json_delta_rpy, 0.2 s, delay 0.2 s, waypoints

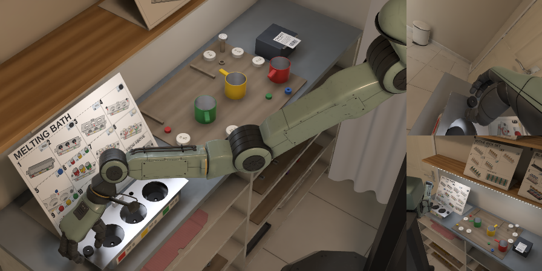R 820 227 76, 0 0 -100, 75 66 0, 40, tips 19 27 148, 31 85 149, 8 86 149, -14 49 80. Base. Camera 479 1080 1422, 3 -69 -72, -100 -4 0

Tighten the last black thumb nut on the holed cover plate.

{"arm": {"position": {"x": 0.1, "y": 0.1, "z": 0.2}, "grip": 0.23, "thumb": {"thumb_x": 0.0, "thumb_y": 9.3, "thumb_z": 0.0}, "index": {"index_x": 0.0, "index_y": -8.1, "index_z": 0.0}, "middle": {"middle_x": 0.0, "middle_y": -8.1, "middle_z": 0.0}, "ring": {"ring_x": 0.0, "ring_y": 0.0, "ring_z": -0.6}}, "base": {"forward": 0.3, "left": 0.0, "turn_left": 0.0}}
